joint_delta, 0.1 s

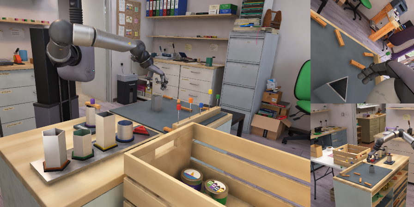R joints 122 48 60 107 -85 -45 24, 524 -74 125, -1 -1 -100, 82 57 -1, 52, tips 13 7 105, 20 71 105, 5 72 105, -8 34 55. Torso joints 736. Base. Camera 810 -1016 340, -28 92 -28, 95 30 5

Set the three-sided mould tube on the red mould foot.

R475469501485494528500501t500499500i500501500m500500500r500500500 B500500500
